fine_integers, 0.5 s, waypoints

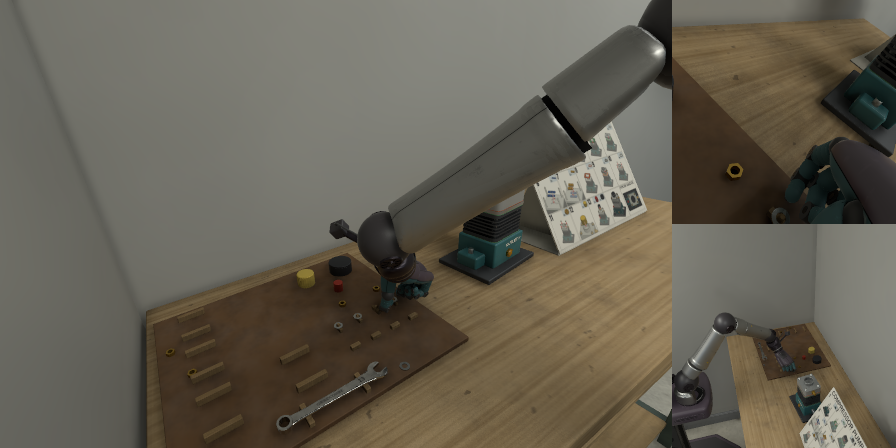R 606 102 12, 18 7 -98, 37 -93 0, 13, tips 17 27 106, 17 67 108, 6 43 75, -10 40 67, -22 39 59. Base. Camera 183 429 417, 82 -42 -40, -48 -87 -9
60592,10224,1230,-30382,-5846,-2895,1270,1698,2735,10602,1745,6678,10751,602,4331,7451,-992,4007,6652,-2172,3888,5931,0,0,0

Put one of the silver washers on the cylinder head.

60595,10230,1227,-30381,-5847,-2889,396,1698,3235,10602,1865,5846,10774,600,4335,7465,-996,4011,6661,-2153,3888,5915,-1,22,-1
